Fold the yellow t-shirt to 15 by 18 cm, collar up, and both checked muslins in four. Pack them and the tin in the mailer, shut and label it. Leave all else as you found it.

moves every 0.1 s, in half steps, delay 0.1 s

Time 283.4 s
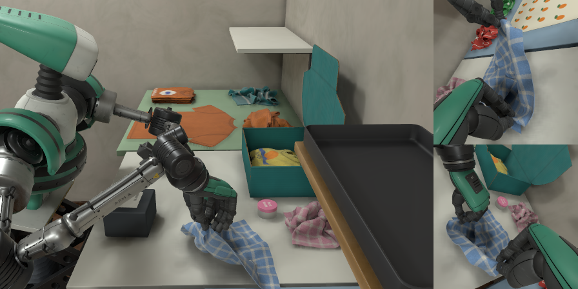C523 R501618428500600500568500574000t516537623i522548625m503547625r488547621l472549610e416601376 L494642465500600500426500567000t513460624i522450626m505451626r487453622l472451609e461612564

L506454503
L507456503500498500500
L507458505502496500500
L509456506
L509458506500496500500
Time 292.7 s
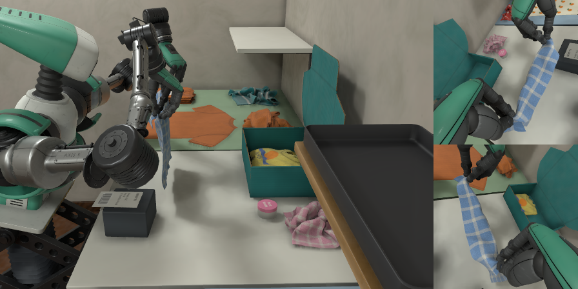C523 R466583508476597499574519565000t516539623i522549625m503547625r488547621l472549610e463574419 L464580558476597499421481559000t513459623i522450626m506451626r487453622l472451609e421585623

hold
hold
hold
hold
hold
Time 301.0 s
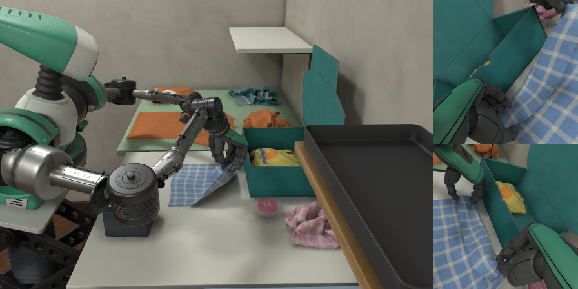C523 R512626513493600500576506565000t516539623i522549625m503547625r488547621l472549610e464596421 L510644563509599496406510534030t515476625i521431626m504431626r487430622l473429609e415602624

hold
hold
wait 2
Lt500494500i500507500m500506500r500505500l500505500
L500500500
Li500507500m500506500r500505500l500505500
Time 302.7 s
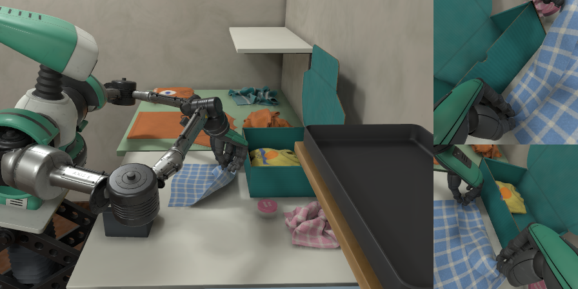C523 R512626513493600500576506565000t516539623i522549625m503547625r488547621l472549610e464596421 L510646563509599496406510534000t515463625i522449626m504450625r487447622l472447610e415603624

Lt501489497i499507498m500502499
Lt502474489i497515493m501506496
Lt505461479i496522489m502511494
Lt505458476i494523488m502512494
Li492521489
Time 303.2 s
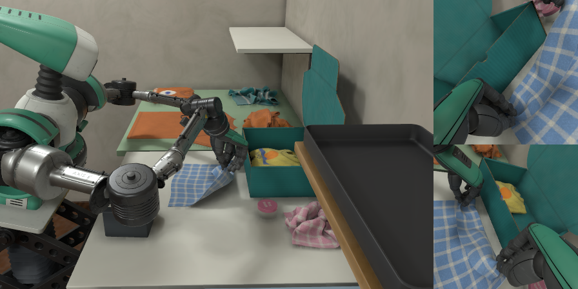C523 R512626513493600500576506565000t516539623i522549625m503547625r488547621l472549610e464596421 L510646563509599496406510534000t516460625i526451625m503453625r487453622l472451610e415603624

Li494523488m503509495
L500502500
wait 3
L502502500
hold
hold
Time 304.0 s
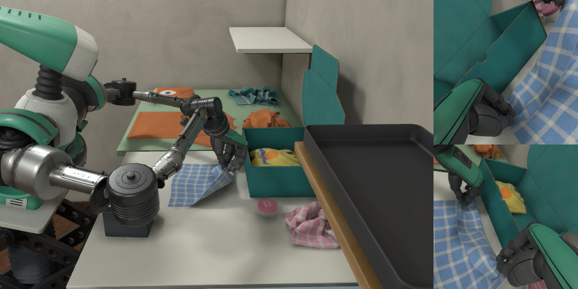C523 R512626513493600500576506565000t516539623i522549625m503547625r488547621l472549610e464596421 L511646563509599496406510534000t514458625i522450626m503454624r487453622l472451610e415603624

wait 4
R498502498500500498500 L498494498
R497506495501500496500 L494484497500502500500
R495510493502500492500 L487472495500504498500
R492512490500500490500 L481466494500504498500
R482514488502500490500 L473470495500506500500
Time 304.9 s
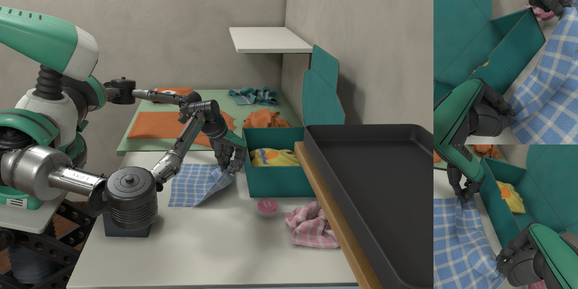C523 R512627512497600500576502565000t516539623i522549625m503547625r488547621l472549610e463596419 L509643563510599496407511535000t514458625i522450626m503454625r487453622l472451610e415602624

R476514489503500493500 L466476496500506500500
R469514490503500494500 L460484494500506500500
R465514491503500496500 L460488496500506500500
R461514492503500496500e485504473 L460492496500506502500
R459514492505500497500 L460492496500506502500
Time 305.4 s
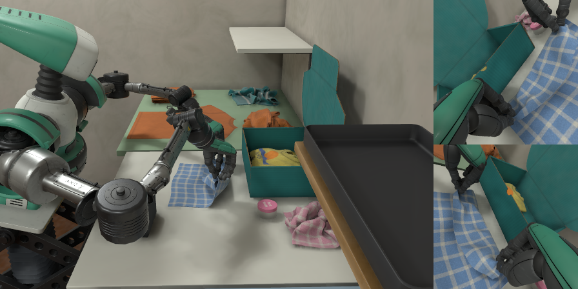C523 R504631509503600502576496565000t516539623i522549625m503547625r488547621l472549610e460599413 L500638561510599496409511540000t514458625i522450626m503454625r487453622l472451610e408596627

R461514492505500497500 L460494496500506500500
R461516492503500496500 L460498498
R462514495503500496500 L462502499498504500500
R460516494503500496500 L462506499
R460518494503500496500 L462508499498502498500
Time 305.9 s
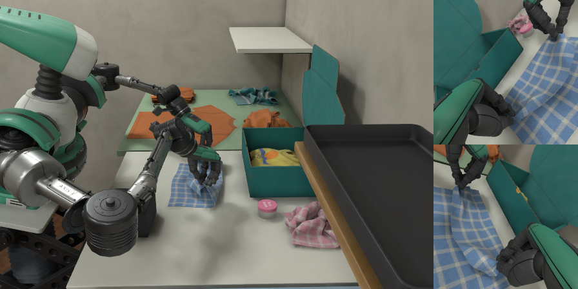C523 R494635508507600506576491565000t516539623i522549625m503547625r488547621l472549610e456602407 L490637561510599495411511544000t514458625i522450626m503454625r487453622l472451610e400589629

R462518495503500496500 L464508499498502498500
R466516496503500496500 L465510499498502498500
R470516496503500496500 L472512499498502500500
R474514497502500498500 L478510500498502500500
R482508499 L484508499
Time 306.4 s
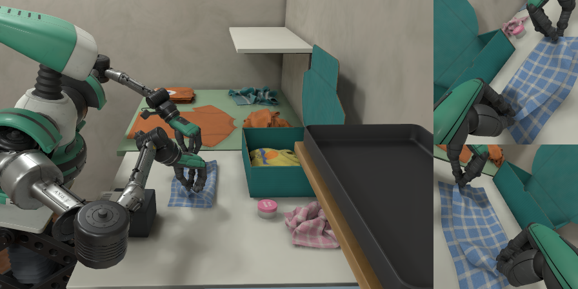C523 R485639507510599508575487564000t516539623i522549625m503547625r488547621l472549610e452605403 L481640560512599493412513545000t514458625i522450626m503454625r487453622l472451610e391581629

L492504500
hold
R500500500
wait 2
R500504500 L500504500502502500500
R502510498498498502500 L504510501504502503500
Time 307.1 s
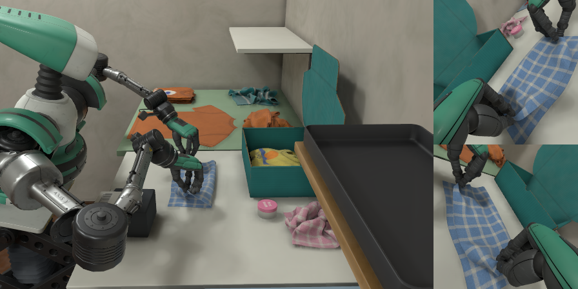C523 R484640506510599508575487564000t516539623i522549625m503547625r488547621l472549610e451606402 L480641560512599493412513546000t514458625i522450626m503454625r487453622l472451610e389579629

R504518499495498505500 L506516501503502507500
R504520499495496507500 L507518503504504509500
R504522499495496507500e505496505 L507518503505504507500
R505518497495498507500 L506518501505504507500
R505514497495498505500 L504514501
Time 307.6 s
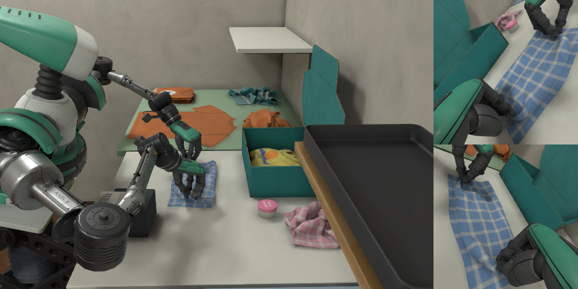C523 R485645506505600505574493567000t516539623i522549625m503547625r488547621l472549610e452606403 L481645561506600496413507548000t514458625i522450626m503454625r487453622l472451610e393583629

R502510498 L504510503503502505500
R500506500 L502506502
R500504500500500502500
hold
hold
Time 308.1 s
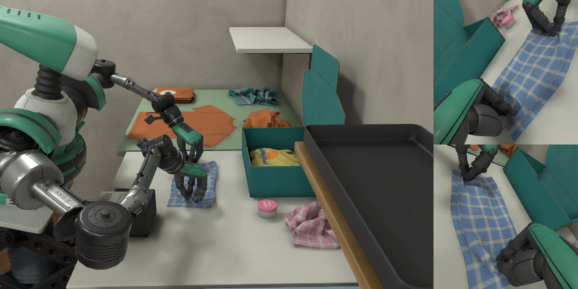C523 R485647506503600503574496568000t516539623i522549625m503547625r488547621l472549610e452606404 L481646561503600498413504550000t514458624i522450626m503454625r487453622l472451610e396586629

hold
R498502498 L498504502t507462478
R496502497t502525488i498487493m502496496r499506501l499505501 L495504503t505472486i497515493m502502497r500494501l499495500
R495502495t500502498i499506500m500511500r499513501l498513501 L495504503t502498497i499495500m500487501r499486501l498485501
R495502495t499484501i500519501m500522500r499522501l500524500 L493504503t501519500i499480500m501476501r498476500l499478501
R495502495t500478502i503521500m500519500r500524501l500519500 L493504503t500524501i498478500r500482499l501479500
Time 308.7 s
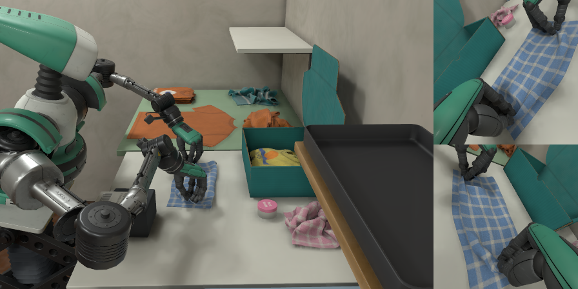C523 R484647505502600502574497568000t515540622i518552626m504551625r487552622l471554610e452606403 L481646562503600498413503550000t515457624i523449626m503451624r487448623l471446610e395585629

R495502495t500476502i502522499m501516500r501515499l501510499 L493502505t501525501i498478499m502482500r502490499l502487499
R495502495t500480501i502516498m501509500l502506499 L493502505t500513500i498485498m502485499r502493499l502493499
R495504495t499484500i500505499m500505500 L493502505t500509500i498490498m501488499
R495504493i500499500m500502500 L495502503t499506500i500498500m500497500
R493504493i499496501 L495502503t499500500i501499501m499499501r500499500
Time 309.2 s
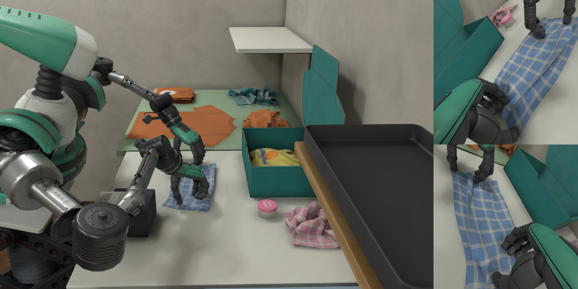C523 R483647504502600503574497568042t516519624i522578624m504573625r488573621l472574610e451606402 L479647563503600498413503550042t516479624i520421624m505422624r488427621l473425610e393583629

R493504495t499498501i500501501r500499500l500499500 L493502505t499489499i501505501m499503501
R495504495t500513499i499497500m500497499r500497500l500497500 L493502505t500477495i500511499m499505499
R495504493t501524496i500492498m500494498 L493502505t501469490i500517497m500509498
R495504495t501529493i499487497m500493498 L495502503t501478493i500513498r500502500l500502500
Rt501519495i500491498m500494499r500497500l500497500 L498500502t498520505i500496502m500500502r499500500l500500499
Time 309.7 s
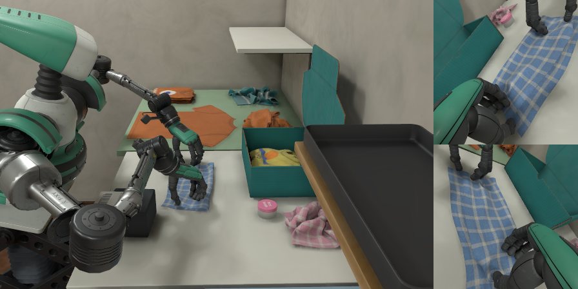C523 R482647503502600502574497567031t516526623i521572625m504571624r488571621l473573609e450606401 L478647563503600498413503550016t517459620i521430624m504426624r488426621l473424610e392581629

Rt500504500i500497500m500496500r500495500l500495500 Li500490503
Rt499494503i500501501m500498501r500494500l500494500 Lr500499500
Rt499491504m500499501r500495500l500495500 Li501493501m500497501
Rt499492503i500502501m500499501r500496500l500496500 Lt500505500
Rt499493503
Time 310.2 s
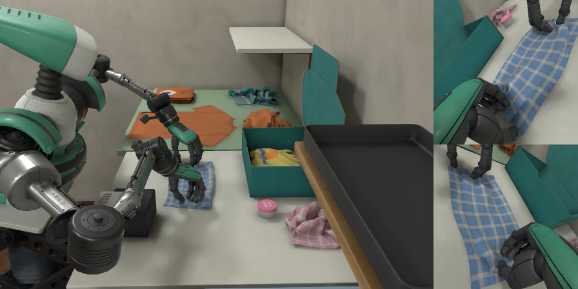C523 R481647503502600502574497567010t516540620i521565623m504565624r488566621l473567609e450606400 L477647564503600498413504550035t515477624i521427626m504427626r487426621l473424609e391581629

Rt499494502i500502501 Lt500504500
Rt499495502r500499500l500499500
R500502498r500499500l500499500
R500498498t500496501 L500498500t501500500i500501499m499500500r500502500l500502501
R500486498t500494501i500501501m500502501r499502500l500502500 L500486500t501495499i499504499m500502499r500506500l500506501
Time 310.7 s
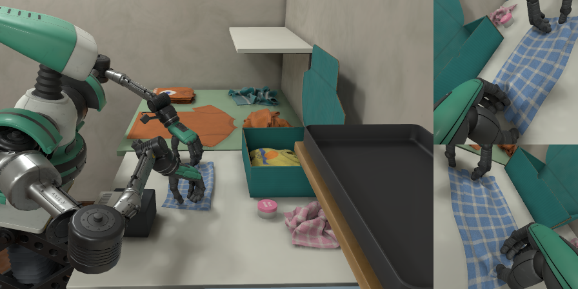C523 R482647503502600502574497568017t515534623i521567625m504564624r488562621l473564609e450606400 L477647564503600498413504550040t515480624i521425626m504426626r488426621l473424609e391581629

R500468500t500491501i500504501m500506501r499508500l500508500 L500468500t501490499i499507499m500503499
R498448500500494500500t500491501i500505501m500508501r500511500l500509500 L500448500500506500500t501485497i499508499m500504499l500504500
R499436496498488500500t500493501l500509500 L504436501500514500500t499500500i500500501m500501500r500499500l500499500
R500432488498484500500 L510432502502524502500t499507501m500499500r500495500l500495500
R504434480498480502500e495462483 L516434501502530502500m500498501
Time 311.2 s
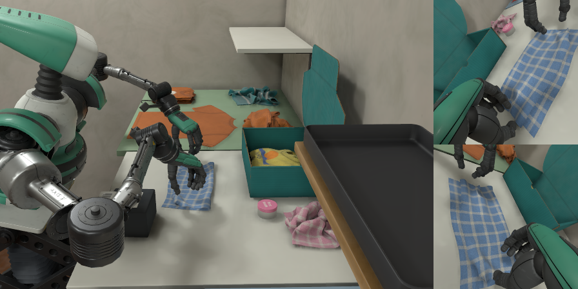C523 R482635502502600502570497571034t515523625i521572626m504572626r488572621l473574610e451602400 L478635564503600498417503555026t516471623i521431625m504429625r488431621l473429610e389579629

R506438471500478502500 L522438500502532502500i500498500
R507440463500478502500 L526442501502530500500
R506446456498480502500 L531446500502528500500
R507450454498480502500 L533450500502526502500
R506458456500482502500 L533458500502524502500e565536490
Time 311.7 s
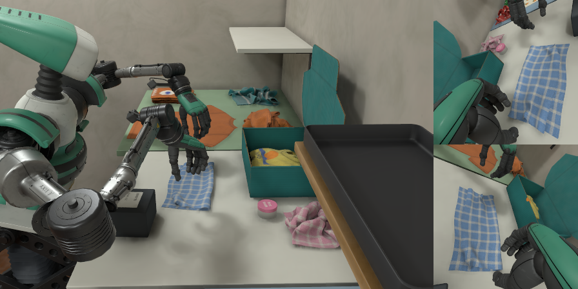C523 R483620493501600501555499583036t515521625i521572626m504572626r488573621l473575610e447594394 L484620564501600499435501576036t515479624i521427626m504427626r488427621l473425610e399587629

R506464458500486502500 L531466500500520500500
R505474464500490502500 L526474501500516500500
R503482474500492502500 L518482499502510500500
R502492488 L510490500502504500500
hold
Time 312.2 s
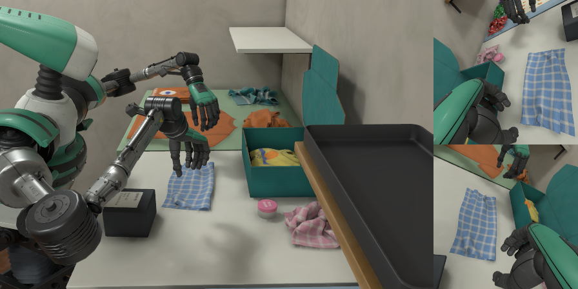C523 R484613484500600501546500589036t515521625i521572626m504572626r488573621l473575610e442592389 L491613564500600500446500584036t515479624i521427626m504427626r488427621l473425610e413594626

hold
hold
hold
R496506509498506500500t500504500i500496500m500496500r500497500l500498500 L492506498500494500500t500497500i500504500m500504500r500503500l500502500
R492512521498514500500t500507499i500495499m500498499r500496500l500496500 L486512497500488500500t501495499i500503499m500502499r500504500l500504500
R488520532500520500500t500503500i500496500m500497500r500498500l500499500 L478520498500480500500t501485497i500508498m500504499
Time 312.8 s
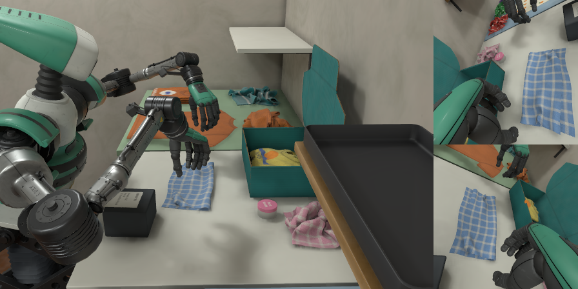C523 R484614485499600500549501587033t515523625i521571626m504571626r488572621l472574610e443592389 L490613564500600500444500583033t515478624i521429626m504429626r488428621l473426610e413594626

R487526538500526498500r500498500l500498500 L474526497500474500500t500501500i500501500m500501500
R486532540500528500500 L473532495500472500500t500493499i500505500m500503500
R487532538500530500500 L474534495498470500500t499505502i500498501m500501501
R489536537500530500500e527502530 L476538497500470500500t500496500i500502500m500501500
R490538533500532498500 L478540496500468500500t500505501i500497500m500499500
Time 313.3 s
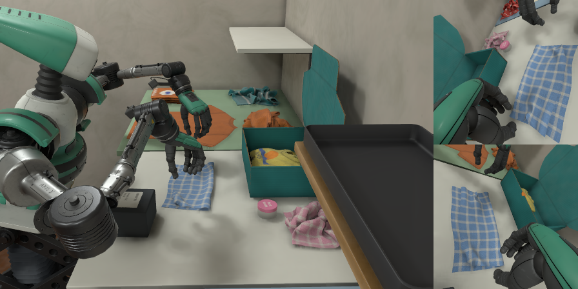C523 R481621495499600500568501573028t515525625i521568626m504569626r488569621l472572610e448593395 L484621563500600500426500567023t515471624i521434625m504432625r488431621l473429610e401588629

R490540529500532498500 L480542496500468500500
R491542525500532500500 L484542497500468500500
R494544519500532500500 L488542498500468500500
R496546511498532500500 L490544498500470500500
R497546506498526500500 L494546499500476500500
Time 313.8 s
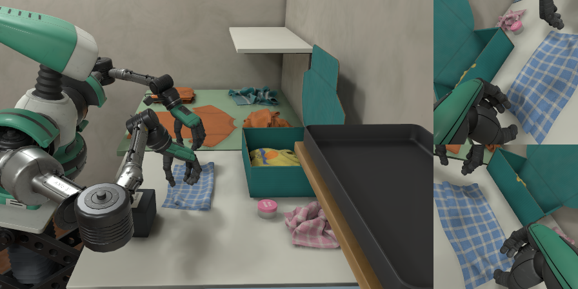C523 R479632501500600500586500551028t515525625i521568626m504569626r488569621l472571610e454596403 L480632562500600500410500543028t515475624i521431625m504431625r488431621l473429610e395584629

R497548504500516500500 L496548499500484500500
R500546502500508500500 L498546498500492500500
R500544500 L500542498
R500534500 L500532500
R500524498 L500524500
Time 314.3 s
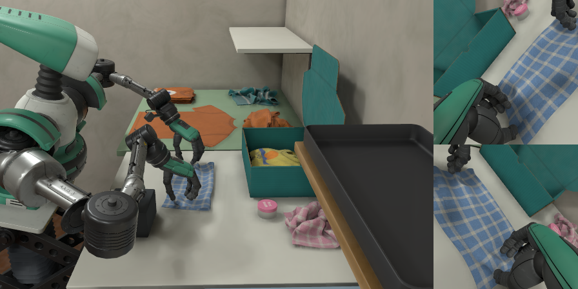C523 R478644502499600500591501541028t515525625i521568626m504569626r488569621l472571610e455602406 L479644562500600500406500534028t515475624i521431625m504431625r488431621l473429610e395585629

R500510500 L500512500
R500504500
hold
hold
Rt500504500i500495500m500497500r500498500l500497500 Lt500498500i500501500m500502500r500502500l500502500
Rt500506500i500493500m500494500r500496500l500495500 Lt500496500i500504500m500505500r500504500l500505500
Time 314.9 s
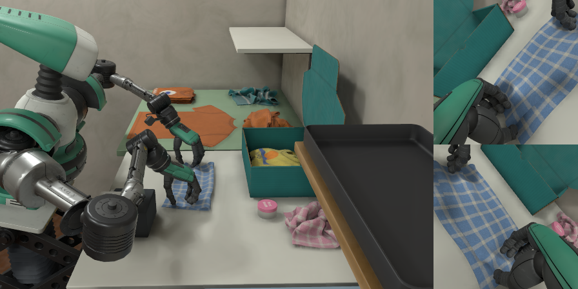C523 R479646502500600500591501541028t515525625i521568626m504569626r488569621l472571610e455604406 L479646562500600500406500534028t515475624i521431625m504431625r488431621l473429610e396586629

Ri500493500r500495500l500495500 Lt500496500r500504500
Rt500506499i500492499m500494499r500496500l500494500 Lt500496500i500504500m500505500r500504500l500506500
Rt500506499i500492499m500494499r500496500l500494500 Lt500497500i500504500m500505500r500504500l500506499
Rt500505500i500493500m500495500r500496500l500494500 Lt500497500m500505500r500504500l500506499
Ri500495500m500496500r500496500l500494500 Lt500497500i500504500m500505500r500504500l500506500
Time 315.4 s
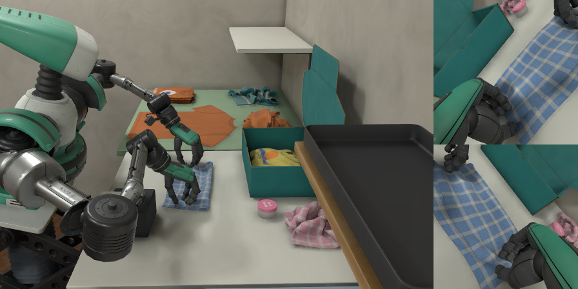C523 R479646502499600500591501541009t515534624i521557625m504560625r488562621l472563610e455604406 L479646562500600500406500534017t515470624i521437625m504438625r488437621l473437609e396586629

Rt500503500i500494499m500496500r500495500l500494500 Lt500496500i500504500m500505500r500504500
Rt500505500i500493499m500495500r500495500l500494500 Li500504500m500505500r500504500l500504500
Rt500506500m500495500r500495500l500494500 Lt500496500i500504500m500505500r500504500l500506500
Rt500507500i500494499m500495500r500495500l501494500 Lt499496500i500504500m500505500r500505500
Rt500503499m500494499r500495500l501494499 Lt499496500i500505500m500505500r500505500l500505500
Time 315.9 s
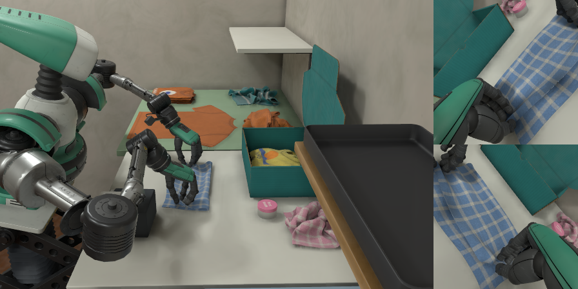C523 R479646502500600500591501541003t515535626i521552626m504555626r488555622l472554610e455604406 L479646562500600500406500534006t516465624i521442625m504446625r488443621l472445609e396586629

Ri500496499m500493499r500495500 Lt500496500i500505500m500505500r500505500l500505500
Rt499506498m500495499r500495500 Lt500495500i500505500m500505500r500505500
Rt501523493i499491497m500496497r500495500 Lt500495500i500506500m500505500r500505500
Rt503536485i498483493m501493495 Lt500493499i500507498r500505500
Rt505545476i497477488m501490493 Lt500495499i500504499m500503499
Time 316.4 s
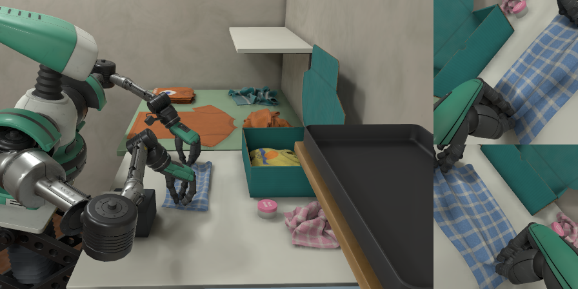C523 R479646502500600500591501541000t515537625i521551626m504551626r488548622l473549609e455604406 L479646562500600500406500534000t515463626i521446627m503451627r488451622l472451610e396586629

Ri497476488 Lt502479493i499511496m501507496
Lt504465484i498517492m502511494
Lt506456476i498523488m502513492
hold
Li496524488
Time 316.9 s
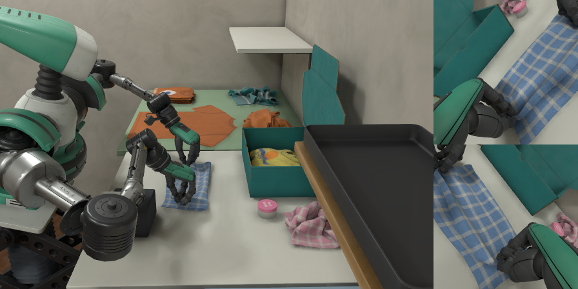C523 R478646502500600500591501541000t515540625i522552626m505550625r488547622l473549609e455604406 L479646562500600500406500534000t516461625i522447626m506451626r488453622l472451609e396586629

hold
L500504502
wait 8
R500500500 L500500502
R498496500e500490498 L498496502
R496490499t506540478 L496490501
R496484497 L496484501
